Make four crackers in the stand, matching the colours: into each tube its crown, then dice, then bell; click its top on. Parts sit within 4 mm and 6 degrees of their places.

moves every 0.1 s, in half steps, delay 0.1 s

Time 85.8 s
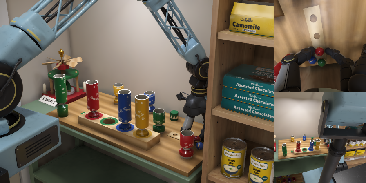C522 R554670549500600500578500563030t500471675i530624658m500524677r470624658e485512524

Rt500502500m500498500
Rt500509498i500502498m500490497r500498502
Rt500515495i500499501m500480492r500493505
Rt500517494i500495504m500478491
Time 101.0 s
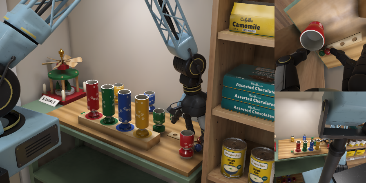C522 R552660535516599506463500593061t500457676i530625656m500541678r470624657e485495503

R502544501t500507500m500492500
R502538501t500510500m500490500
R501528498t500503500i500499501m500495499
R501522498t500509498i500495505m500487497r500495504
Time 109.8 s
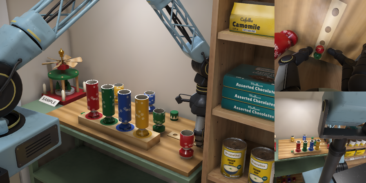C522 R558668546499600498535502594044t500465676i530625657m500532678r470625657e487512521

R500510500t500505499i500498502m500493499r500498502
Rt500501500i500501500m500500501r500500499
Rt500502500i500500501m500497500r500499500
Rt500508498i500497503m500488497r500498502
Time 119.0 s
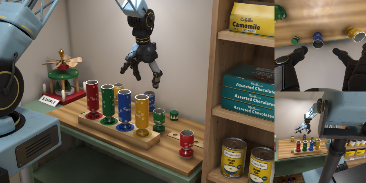C522 R511640616507598519428492569080t500448676i530624657m500551678r470624658e461497529

R503534503
hold
hold
hold
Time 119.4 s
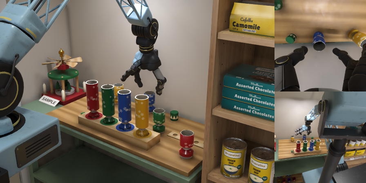C522 R511645617507598521424491565080t500448676i530624657m500551678r470624658e464499529

R500522500t500503500m500498500r500501499
R502546501t500506500m500494500
R502568501500498500500t500509500m500491500
R502572501t500511500m500489500
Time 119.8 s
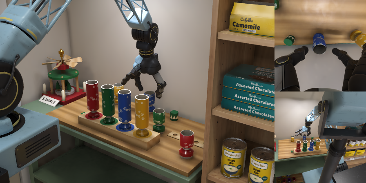C522 R511653617507598521424491564070t500452676i530624657m500546678r470623659e466504532

R501562498t500512500m500488500
R500548500t500512500m500488500
R498530499t500512500m500488500
R498518499t500512500m500489500
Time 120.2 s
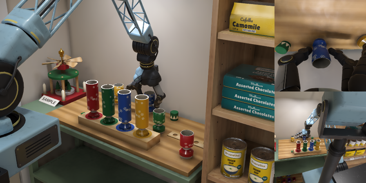C522 R511663617507598521424491564043t500466676i530624657m500532678r470623659e469510535

Rt500502500m500498500
Rt500505499i500497502m500493498r500500499
R500500500i500495505m500494498r500498502
Rt500505499i500494505m500493498r500497503
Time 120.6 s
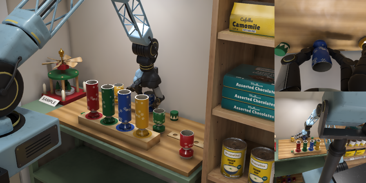C522 R511664617507597521424491564031t500471676i530622659m500525677r470620661e469510536

Rt500505499i500492506m500493499r500497502
Rt500506498i500492506m500491498r500495503
Rt500507498i500492506m500490497r500494505
Rt500508498i500492505m500488497r500492505
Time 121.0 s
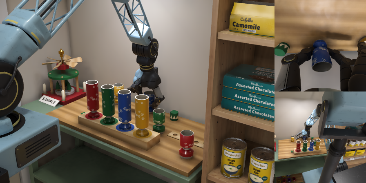C522 R511664617507597521424491564030t500472675i530613666m500525678r470615665e469510536

R500496500t500508498i500492505m500487496r500492505
R500474500500502500500i500492505r500492505
R499446498t500508498i500492505m500487496r500492505
R495410488500504500500t500509498i500492504m500486496r500492505e467440469
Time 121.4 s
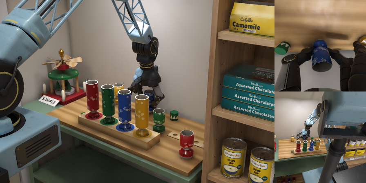C522 R511661617507597521424491565029t500473675i530604672m500524678r470606671e469509535

R490390478500506500500
R482384463500506500500
R474390446500506500500i500497501m500486495r500498501
R469402430500508500500
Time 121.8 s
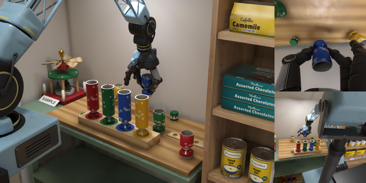C522 R509639611508597522427491567028t500473676i530597675m500524678r470599675e462495526

R461412420498508501500
R456426410498508501500
R454438403498508501500
R450446395498508501500
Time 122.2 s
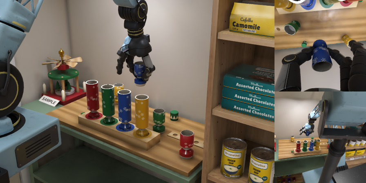C522 R500622594509597521431491571028t500473676i530595676m500524678r470599675e451478510

R448450393498508501500
R448458393498508501500
R453468398498508501500
R464498423
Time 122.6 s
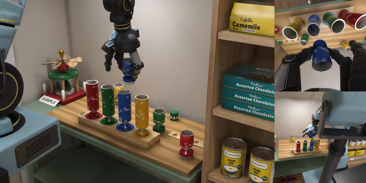C522 R489612570511597521435491576028t500473676i530595676m500524678r470599675e437463488

R477524451498504501500
R489528480
hold
R499500498500500500500
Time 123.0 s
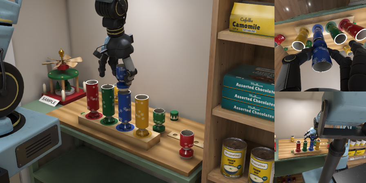C522 R486616564511597520437491577028t500473676i530595676m500524678r470599675e435462486

hold
hold
R504506501496500505500
R508510502493500510500e520512523
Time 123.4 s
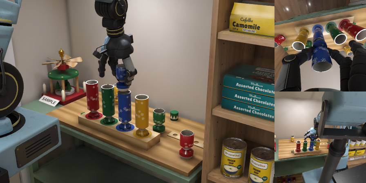C522 R486616564510598519437491577028t500473676i530595676m500524678r470599675e436463487

R510518503493500510500
R504520501
R500512500
hold
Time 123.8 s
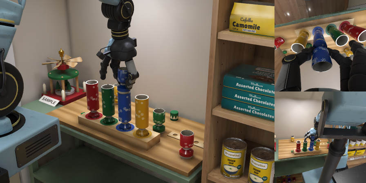C522 R487619564505599516437491577028t500473676i530595676m500524678r470599675e439465491

R500500500
hold
hold
R500504500
R500510500
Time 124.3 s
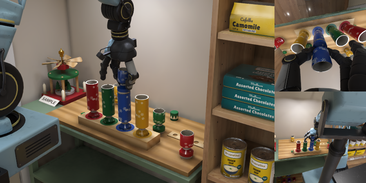C522 R487619564505599516437491577028t500473676i530595676m500524678r470599675e439465491

R500512500
R501512498
R499514498
R498518499
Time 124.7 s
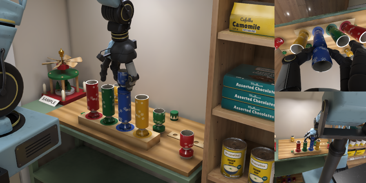C522 R487621564505599516437491577028t500473675i530595676m500524677r470599675e440465492

R498522499
R498520499t500506498m500488497r500499500
Rt500503499i500504498m500493499r500502499
Ri500509496r500506496
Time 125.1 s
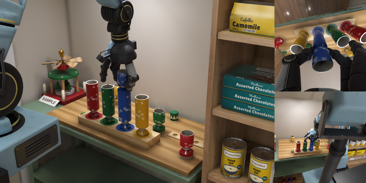C522 R487621564506598517437491577028t500473675i530595676m500525677r470598675e441465492

Ri500511495r500508495
Rt500503500i500509495r500508495
R498510499t500500501i500508495m500497500r500508495
R498498499t500491501i500512491m500507501r500512492
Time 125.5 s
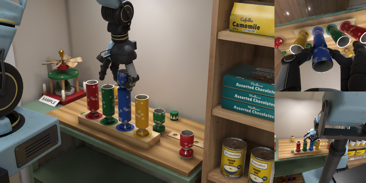C522 R487621564505598517437490577029t500473675i530606670m500525677r470606670e441465492

R498494499t500485501i500515489m500515501r500514490
Rt500484501i500512491m500516501r500512491
Ri500508494r500509493
Ri500504497
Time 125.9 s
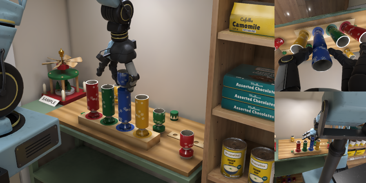C522 R486621564505599516437491577056t500460676i530622659m500539678r470621660e440465491

Rm500501500
hold
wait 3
R500498500
R502480501
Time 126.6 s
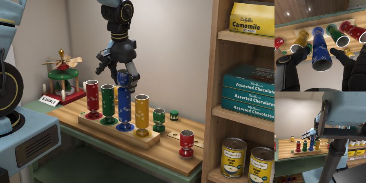C522 R486621564505599516437491577062t500457676i530625657m500541678r470625657e440465491

R503456503
R525464516501498498500
R552492536
R578530554499498498500
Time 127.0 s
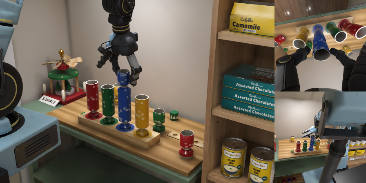C522 R491615567506598517436491577062t500457676i530625657m500541678r470625657e440465491

R588548562499496498500
R588556562501496496500
R588558562501496496500
R588558562502496494500
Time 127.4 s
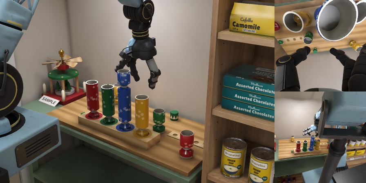C522 R507623578507598516435492575062t500457676i530625657m500541678r470625657e451473501

R588560562502496494500e558566563
R587564559504496495500e557572561
R583570558504496495500e558576557
R571582550502496494500
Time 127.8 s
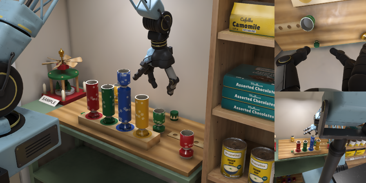C522 R525636591509598516432494573062t500457676i530625657m500541678r470625657e464487514

R557592540502496494500
R536588525
R519572514503498497500
R505542506503498497500
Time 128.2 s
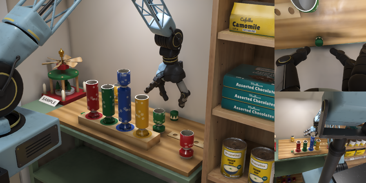C522 R536653598510598517431495572062t500457676i530625657m500541678r470625657e475503524

hold
hold
hold
R502516501t500501500m500499500
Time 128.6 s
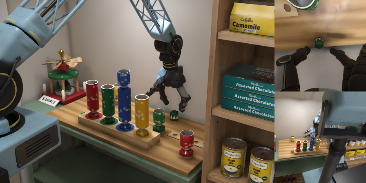C522 R536657598512598518430495571062t500457676i530625657m500541678r470625657e477506526

R504532501t500505500m500495500
R504540499t500508500m500492500
R502534499t500511500m500489500
R499524498t500512500m500489500
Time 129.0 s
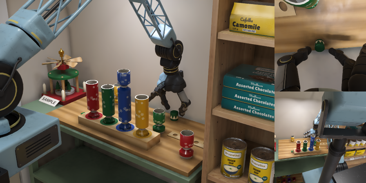C522 R537664598512598518430495571048t500463676i530625657m500534678r470625657e479510528

R500518500t500502499m500497499
Rt500505499i500498502m500493498r500497503
Rt500502500i500500499m500497500r500499500
Rt500504501m500496501
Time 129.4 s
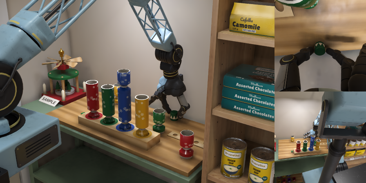C522 R537666598512598518430495571034t500469675i530623658m500526677r470624658e480512528

Rt500499501m500501501r500501499
Rt500504499i500502498m500495499r500503498
Rt500506498i500499500m500491497r500500499
Rt500509497i500496503m500487496r500494505
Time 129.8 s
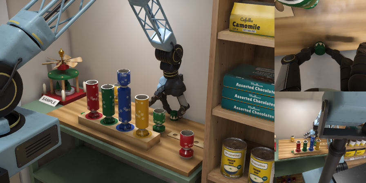C522 R537666598512598518430495571031t500471676i530620662m500525678r470622660e480512528

Rt500508498i500494505r500492506
Ri500495503r500492506
Ri500497502m500490497r500492506
Ri500497502r500492505
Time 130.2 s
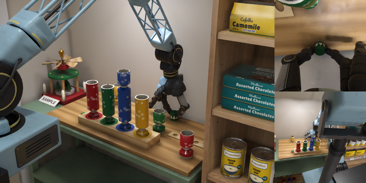C522 R537666598512598518430495571029t500472675i530610669m500524677r470613666e480512528

R500498500i500494504r500492505
R500476500i500495503r500493504
R498448499r500493504
R490414497500504500500
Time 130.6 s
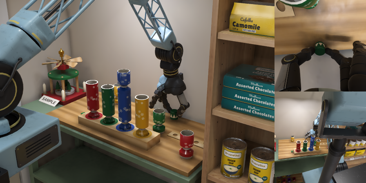C522 R537661599512598518430495571029t500472675i530605672m500524677r470603673e479509527

R477396493500508500500i500497501r500495502
R451392488500512500500
R427402478498516499500i500496502r500497501e408416479
R414410474498520499500i500495502r500496502
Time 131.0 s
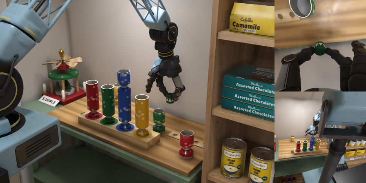C522 R528640596513598517436495577029t500472675i530601673m500524677r470598675e465493521

R409414475498522499500
R410414473498524501500i500496502
R410414473498524501500i500497501r500499500
R408414473498524499500
